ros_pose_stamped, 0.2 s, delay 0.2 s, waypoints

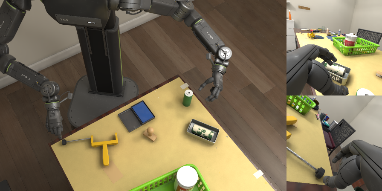R 513 -33 814, 31 14 -94, 91 23 34, 21, tips 12 16 104, 12 62 105, 6 36 62, -8 34 56, -18 33 50. L 259 577 877, 51 -61 -60, -84 -50 -21, 58, tips 13 -4 104, 20 -74 105, 5 -75 105, -8 -34 55, -18 -33 50. Base. Camera 1068 397 2107, -52 -6 -85, -14 99 1
right_pose: {position: {x: 0.5127, y: -0.0331, z: 0.8140}, orientation: {x: 0.602, y: 0.780, z: 0.152, w: 0.082}}
right_gripper: {position: 0.0206}
right_thumb: {thumb_x: 0.0125, thumb_y: 0.0160, thumb_z: 0.1042}
right_index: {index_x: 0.0124, index_y: 0.0620, index_z: 0.1052}
right_middle: {middle_x: 0.0056, middle_y: 0.0364, middle_z: 0.0622}
right_ring: {ring_x: -0.0083, ring_y: 0.0337, ring_z: 0.0555}
right_little: {little_x: -0.0176, little_y: 0.0327, little_z: 0.0500}
left_pose: {position: {x: 0.2592, y: 0.5775, z: 0.8769}, orientation: {x: 0.755, y: -0.482, z: 0.424, w: 0.134}}
left_gripper: {position: 0.0577}
left_thumb: {thumb_x: 0.0126, thumb_y: -0.0041, thumb_z: 0.1042}
left_index: {index_x: 0.0198, index_y: -0.0743, index_z: 0.1051}
left_middle: {middle_x: 0.0054, middle_y: -0.0745, middle_z: 0.1050}
left_ring: {ring_x: -0.0085, ring_y: -0.0336, ring_z: 0.0553}
left_little: {little_x: -0.0178, little_y: -0.0326, little_z: 0.0503}
base: {forward: 0.0000, left: 0.0000, turn_left: 0.000}

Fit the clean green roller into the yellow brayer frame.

right_pose: {position: {x: 0.5128, y: -0.0335, z: 0.8140}, orientation: {x: 0.602, y: 0.780, z: 0.152, w: 0.082}}
right_gripper: {position: 0.0211}
right_thumb: {thumb_x: 0.0122, thumb_y: 0.0148, thumb_z: 0.1043}
right_index: {index_x: 0.0124, index_y: 0.0611, index_z: 0.1051}
right_middle: {middle_x: 0.0055, middle_y: 0.0364, middle_z: 0.0623}
right_ring: {ring_x: -0.0083, ring_y: 0.0338, ring_z: 0.0552}
right_little: {little_x: -0.0174, little_y: 0.0326, little_z: 0.0501}
left_pose: {position: {x: 0.1976, y: 0.5678, z: 0.8564}, orientation: {x: 0.746, y: -0.292, z: 0.567, w: 0.189}}
left_gripper: {position: 0.0581}
left_thumb: {thumb_x: 0.0126, thumb_y: -0.0039, thumb_z: 0.1042}
left_index: {index_x: 0.0197, index_y: -0.0745, index_z: 0.1051}
left_middle: {middle_x: 0.0053, middle_y: -0.0751, middle_z: 0.1049}
left_ring: {ring_x: -0.0086, ring_y: -0.0334, ring_z: 0.0550}
left_little: {little_x: -0.0175, little_y: -0.0326, little_z: 0.0505}
base: {forward: 0.0002, left: 0.0004, turn_left: -0.001}
